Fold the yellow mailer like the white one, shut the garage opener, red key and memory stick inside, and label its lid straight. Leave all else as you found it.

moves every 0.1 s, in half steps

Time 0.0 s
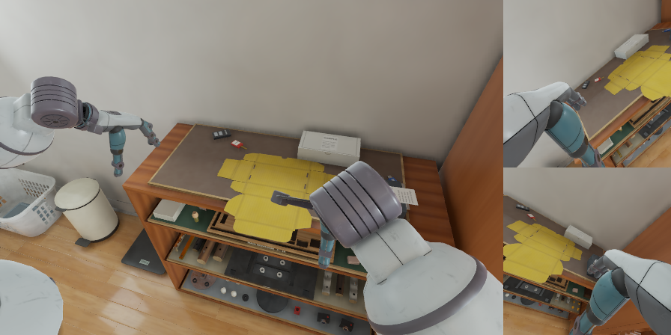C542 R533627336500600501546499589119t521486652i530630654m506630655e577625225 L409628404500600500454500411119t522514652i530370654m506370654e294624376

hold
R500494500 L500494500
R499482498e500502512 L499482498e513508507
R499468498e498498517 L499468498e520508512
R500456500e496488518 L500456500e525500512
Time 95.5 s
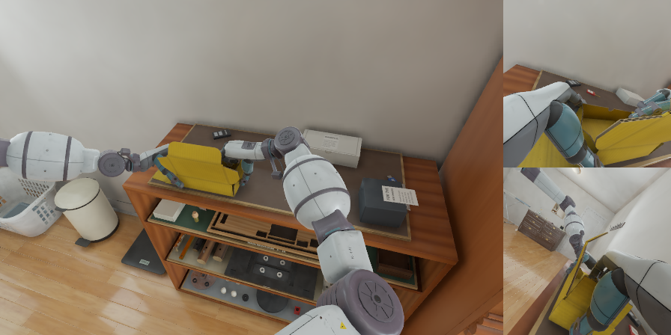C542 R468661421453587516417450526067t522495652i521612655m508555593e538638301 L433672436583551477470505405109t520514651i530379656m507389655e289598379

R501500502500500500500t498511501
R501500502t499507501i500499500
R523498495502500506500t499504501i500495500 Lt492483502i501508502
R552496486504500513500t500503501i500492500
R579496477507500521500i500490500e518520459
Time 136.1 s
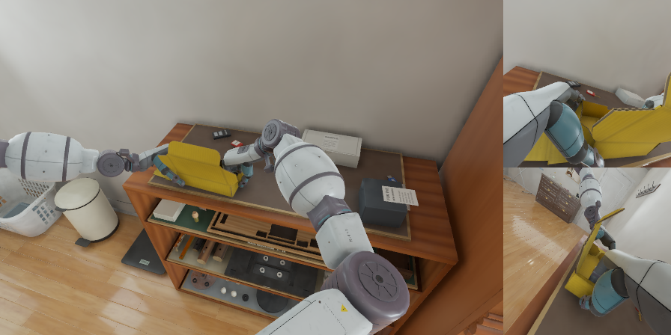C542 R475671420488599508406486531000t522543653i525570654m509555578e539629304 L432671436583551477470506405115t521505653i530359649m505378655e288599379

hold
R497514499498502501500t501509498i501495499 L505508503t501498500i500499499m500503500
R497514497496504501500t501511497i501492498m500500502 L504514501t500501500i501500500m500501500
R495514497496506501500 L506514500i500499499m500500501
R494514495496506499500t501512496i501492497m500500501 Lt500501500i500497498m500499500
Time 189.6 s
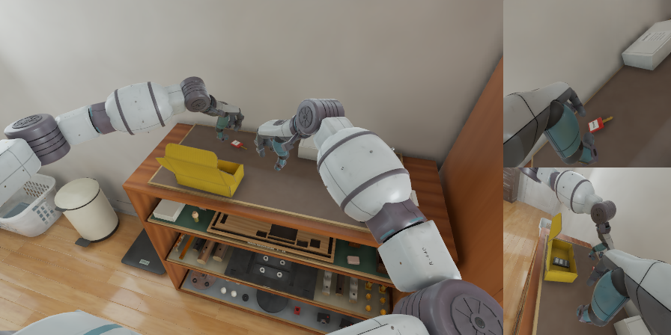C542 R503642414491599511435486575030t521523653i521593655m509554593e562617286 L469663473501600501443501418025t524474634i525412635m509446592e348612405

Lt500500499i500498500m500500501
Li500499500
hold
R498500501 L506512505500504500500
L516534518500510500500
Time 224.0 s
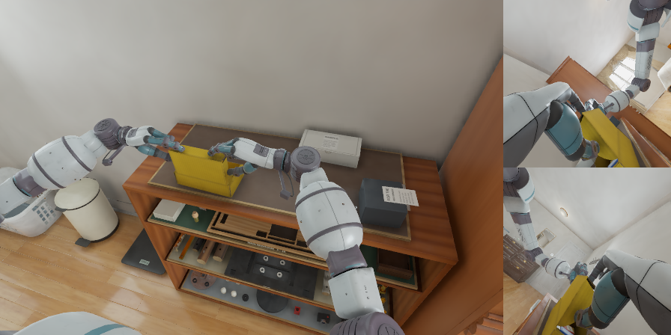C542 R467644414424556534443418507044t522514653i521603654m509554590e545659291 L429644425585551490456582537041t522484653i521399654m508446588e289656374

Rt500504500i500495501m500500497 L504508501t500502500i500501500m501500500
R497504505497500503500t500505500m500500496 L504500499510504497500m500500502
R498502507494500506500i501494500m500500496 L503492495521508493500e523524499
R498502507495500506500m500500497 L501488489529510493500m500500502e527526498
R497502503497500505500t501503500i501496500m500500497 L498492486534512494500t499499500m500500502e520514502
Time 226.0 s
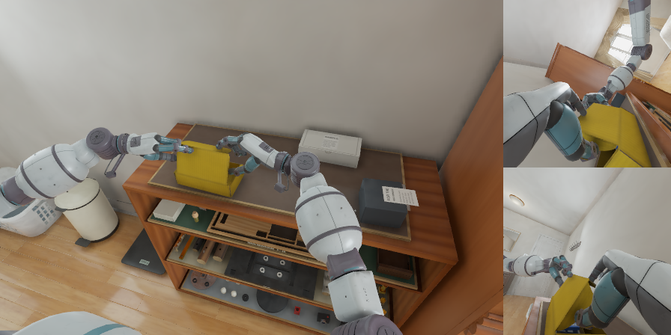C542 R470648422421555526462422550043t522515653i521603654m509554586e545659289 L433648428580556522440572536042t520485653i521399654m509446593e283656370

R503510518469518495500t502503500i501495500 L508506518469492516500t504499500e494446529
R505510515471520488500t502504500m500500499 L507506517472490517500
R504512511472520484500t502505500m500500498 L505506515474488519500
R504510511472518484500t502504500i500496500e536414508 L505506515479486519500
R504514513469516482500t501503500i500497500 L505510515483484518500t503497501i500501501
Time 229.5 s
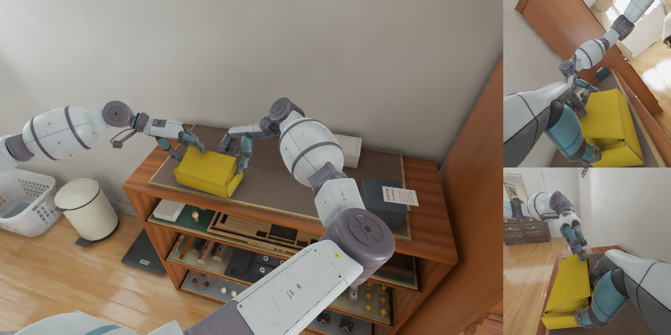C542 R471659431460584464427494568041t522516653i521601654m509554590e540625326 L437655439543590509410542510052t521495653i521398655m509446593e291625389

R499500503502498499500i501499500m500500501 Lt500493500
Lt501490500
Rt499500500 L503504501t502492500i500501500
R497504499
R500504500m500500501 L502506499
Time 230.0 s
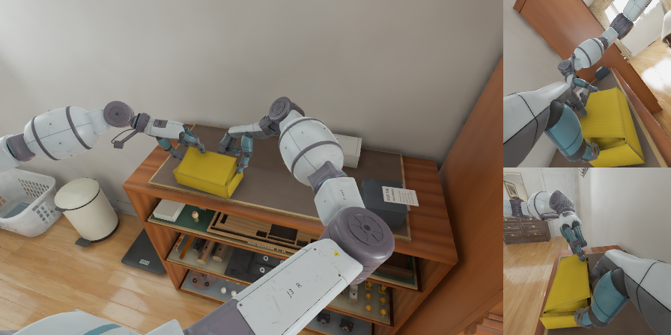C542 R471659431461585465427494568042t522516653i521601654m509554591e540625326 L437655439542590510410541511044t521486653i521399655m509446593e291625389

R515490502 L503508497501494510500
R534472502i500498500 L507510496502486518500
R548448493i500498500 L508508493503482524500
R551436482t499499500i500500501m500500502e523466480 L510508491501482525500i500502500
R546444473506502494500i500501500 L508508493502484527500t502499501e526450521
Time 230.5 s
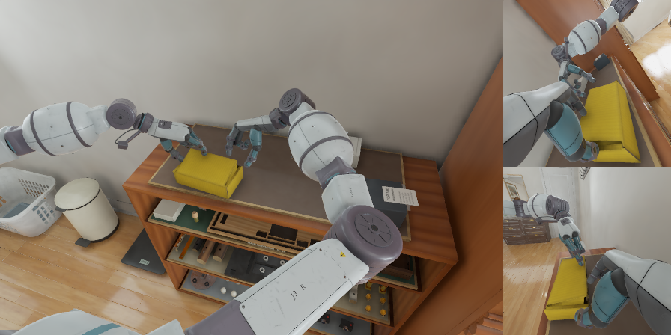C542 R480651429460585465426494567041t522516653i521600655m509554592e543620324 L437657438527595515404528501043t520486653i521398655m509446593e293617391

R526470481508504493500t500499500m500500501 L505506496500490519500
Li501502500
Lt502498500
R499502503
L500504500501500502500t502498500
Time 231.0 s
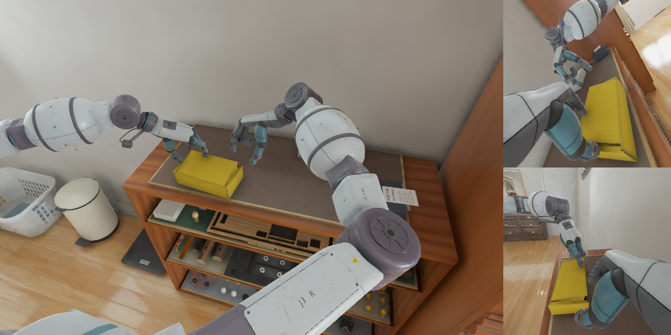C542 R483647427462587469427494569042t521515653i521601654m509554593e546618319 L437658438519597516402520496043t521485654i522398655m509446593e296612393

L502502499
Li500503500
hold
L500500500t501499499
hold
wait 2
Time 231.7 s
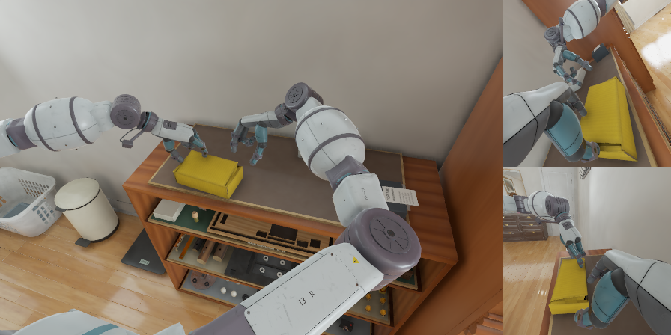C542 R483647427462587468427494569042t521515653i521601654m509554593e546618319 L437658438518597517402519496043t522486653i521399655m509446593e296612393

Lt501498500
R503498497502500499500 L501502502501500502500
R513494489508504493500 L503502501499498511500
R525490480515508487500 L503504501500496519500
R532486475519510486500 L504502501499494523500
R533486473519510486500 L506506500499496523500t499500500
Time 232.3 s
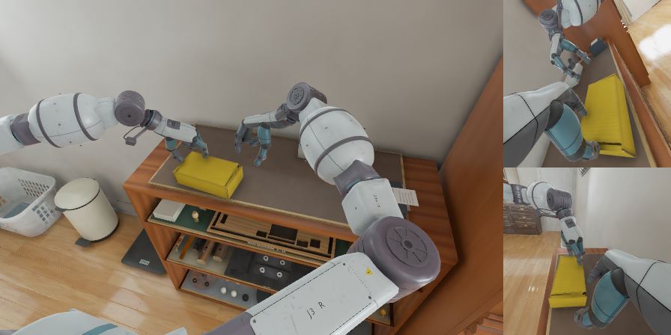C542 R488645424468592478430493571042t521515653i521601654m509554593e551616311 L437658438508598517401509494041t522484653i521399655m509446593e300609396

R534490468522512483500 L507506502500498525500t499501500
R537492465526512481500 L505510503500498525500
R540492460526512481500e541480412 L503506501499498517500
R542492460525512480500
R539492463525512480500
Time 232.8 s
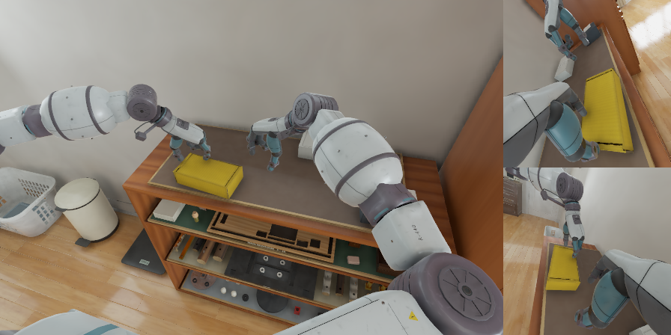C542 R497643416481598499436489576042t521515653i521601654m509554593e561611291 L438659438493598516400494493042t522485653i521400655m509446593e308605399

R532496467522510483500 Li501500500
R519498479
R508502493503502497500
hold
hold
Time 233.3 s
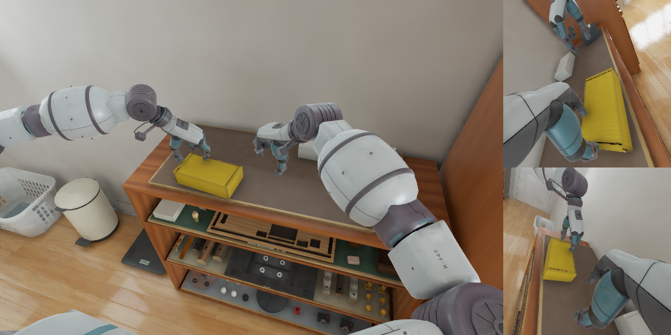C542 R503643411492599512439486578042t521515653i521601654m509554593e564610281 L438659438492598516400494493042t522485653i522400654m509446593e308605399

Li499499500
hold
L500504500
L501508502
L501510502i500498501
L501510502
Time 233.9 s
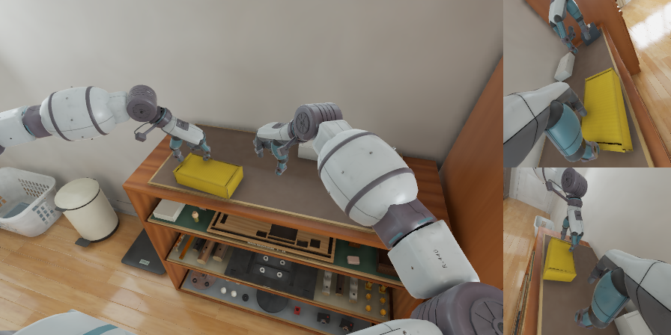C542 R503643411492599512439486578042t521515653i521601654m509554593e564610281 L438660438493598516400494493041t522485653i521400654m509446593e308605399

L498510501
L498512501
Li500497500
L501512502i500497500
Li500496500
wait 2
Li500495500
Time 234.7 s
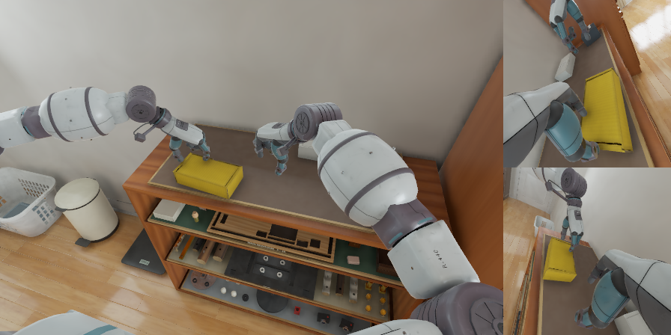C542 R503642411492599512439486578042t521515653i521601654m509554593e564610281 L438660438494598517400495493041t521485653i521400655m509446593e307606399

Re497524503
Re494540506
Re492546507 L501512502
Re492542507 Li500495500
R501502502e490542509
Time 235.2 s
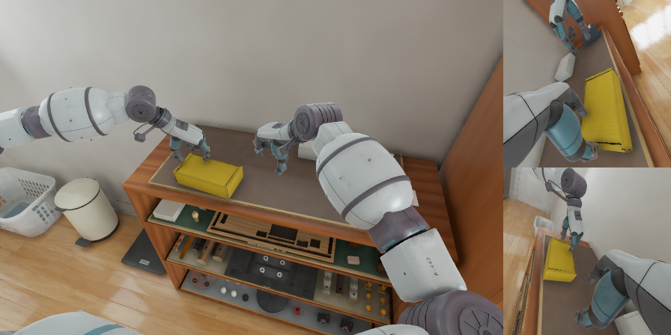C542 R503642411492599512439485578042t521515653i521601654m509554593e563619283 L438660438494598517400495493042t521485653i521400655m509446593e307606399

Re488544510 Li500494499
R499500503500498500500e487544511 Li500494500
Re485546511
Re483548514
Re481548514
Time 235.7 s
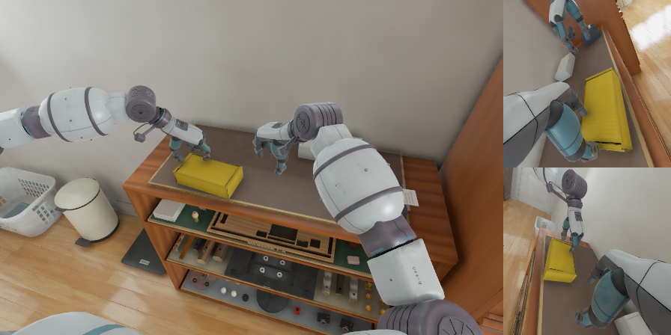C542 R503642411491599512439485578042t521515653i521601654m509554593e559631285 L438660438494598517400495493042t521485653i521399654m509446593e307606399

Re480548515 Li500494500
Re478548517
Re475550520
Re473550521
Re469550522
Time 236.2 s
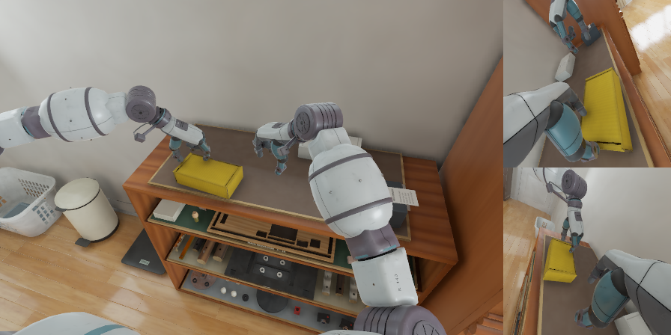C542 R503642411491599512439485578042t521515653i521601654m509554593e553644290 L438660438494598517400495493042t522485653i521399654m509446593e307606399

R517504495504504499500t500504500i500496500e482542495
R550506480511512501500t500507500i500493500
R580508467518520503500t500510500i501490500 Li500494501
R594508458523524505500t500511500i501489500
R598510457523524505500t500510500i501489500
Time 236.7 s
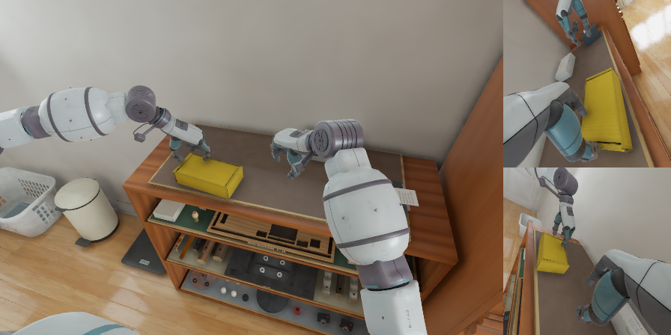C542 R517643405492597525449475582028t522524653i522591654m509554593e554650274 L438660438494598517400495493042t522485653i521399655m509446593e307606399

R600510458523524505500t500509500i501490500
R596512459523524505500t500503500i501496500
R596512459523524505500t500503500i500497500
R592510460523522505500t500500499i499500500 Li500493500
R589510464522522504500t500504499i500496499m500500498
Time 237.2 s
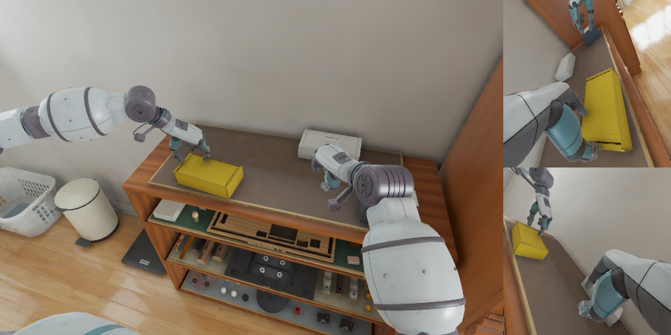C542 R542645395494589546469455584016t521532653i523583655m509554593e557649244 L438660438494598517400495493042t522485653i521399655m509446593e307606399

R585512465522522504500t500502500i500499500m500501500e480524422
R589512464522524504500i500499500e468542432
R593514462523524505500t500504499i500496499m500500497e461554441
R597514461523524505500t500501500i500500501m500500501e455558451
R596516459523526505500t500502500i500499500m500500501e452564461 Li500494499
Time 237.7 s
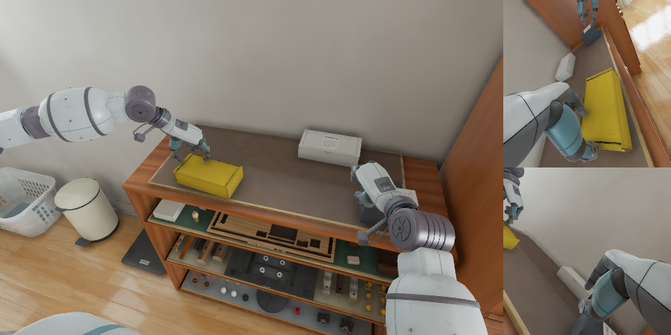C542 R565646384502577563488437577010t522536652i523579654m509554591e548660227 L438660438494598517400495493042t521485653i521398655m509446593e307606399

R596514459523526505500t500504500i500497500m500500498e451564469
R597514461523526505500t500499500i500501500m500500501
R597514463522526504500
R594516464522524504500
R586514467522522504500 Li501495501
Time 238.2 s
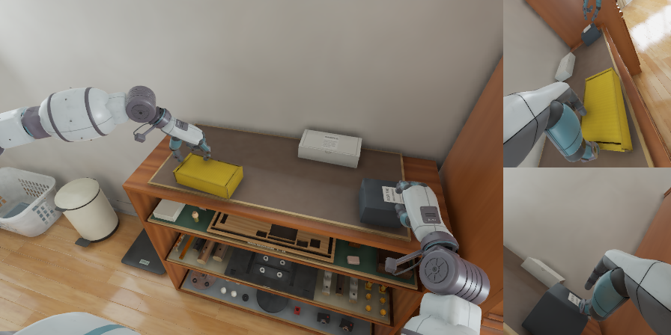C542 R591649373515563576507423563012t521535653i523581655m509554593e536674221 L438660438494598517400495493043t521485653i521398654m509446593e307606399

R573512471518520505500
R543508484511512503500
Li501495500
R502502506500502500500 Li500495500
hold
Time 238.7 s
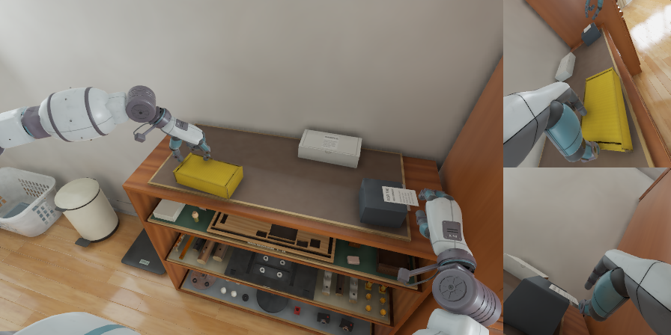C542 R601649369520556580514417555013t521535653i523581655m509554593e531680223 L438660438494598517400495492043t521485653i522398654m509446593e307606399

Li500496501
R501506504
R504522513
R508536527
R511536536
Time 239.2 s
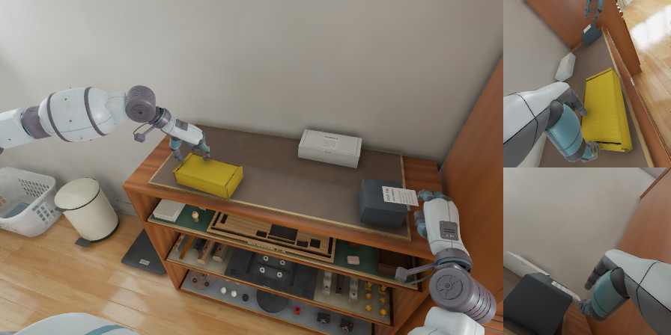C542 R602653372521557580514418555013t521535653i523581655m509554593e531682225 L438660438494598517400495492043t521485653i521398655m509446593e307606399

R513522540
R511510541 Li500496500
R511502543
R513500540 Li500496499
R511502536
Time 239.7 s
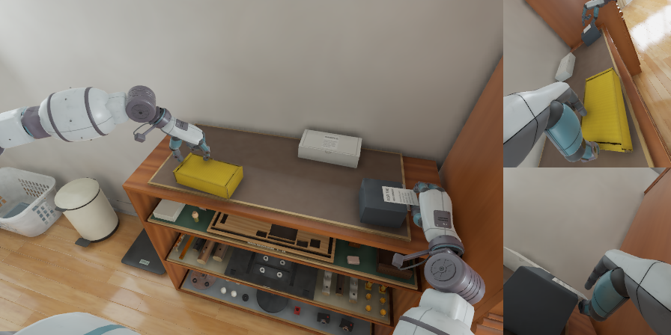C542 R605656382520557580514418555013t521535653i523581655m509554593e533681234 L438660438494598517400495493042t521485653i521399655m509446593e307606399

R507502521500502500500
hold
hold
Rt500501500i500498500
Rt500504500i500495500 Li501497501
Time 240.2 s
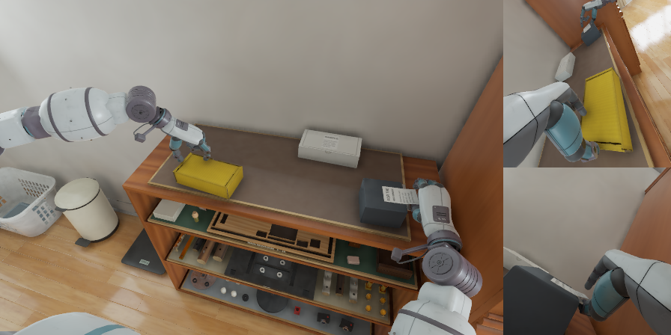C542 R606656384521556580515417555013t521535653i523581655m509554593e534681236 L438660438494598517400495493043t521485653i521398654m509446593e307606399

hold
Ri501495500
Rt500503500i501495500
Ri501495500
Rt500503500i501495500
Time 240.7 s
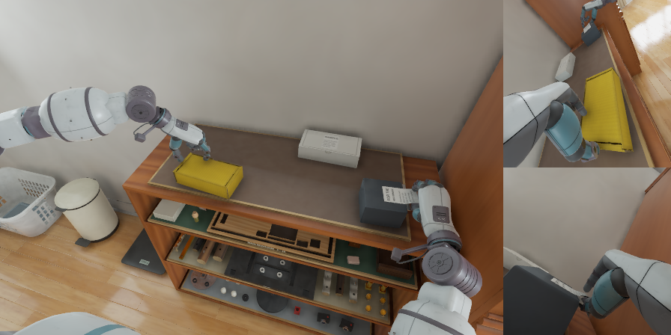C542 R606656384521556580515417555004t522540653i524573655m509554593e534681236 L438660438494598517400495492042t522485653i521399655m509446593e307606399

Rt500503500i500495500
Rt500503500i500495500
Rt499503500i500495500
Rt499500500i501498500
Rt500504499i501495498m500500498
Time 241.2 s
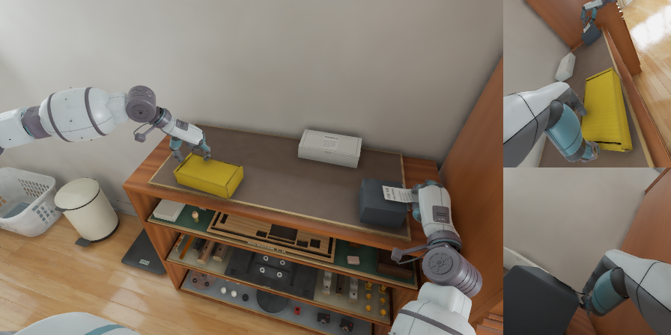C542 R606656384521556580515417555000t521543653i525567655m509554593e534681236 L438660438494598517400495492043t522485653i521398655m509446593e307606399

Rt501507498i501492497m500499496
Rt501506498i501494497 Li501499500
R500502500t500504499i500497499m500500496
R499504498m500500496
R499504498m500500496 Li501500501
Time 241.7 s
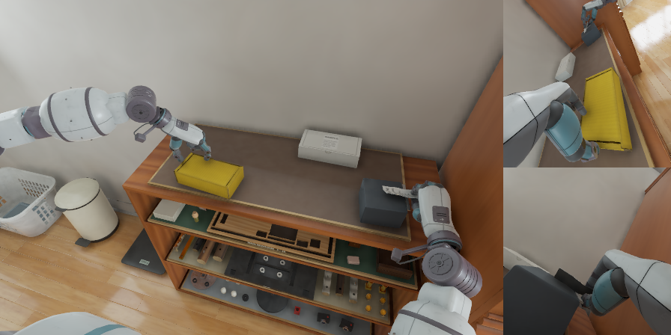C542 R606656384521556580515417555000t521546652i525564654m509554587e534681236 L438660438494598517400495492043t521485653i521397654m509446593e307606399

R499504498i501496499m500500496 Li500501501
R499504496m500500496
R499504496t501504499i501495498m500500496
R499504498m500500496 Li501501500
Rm500501497 Li501502500
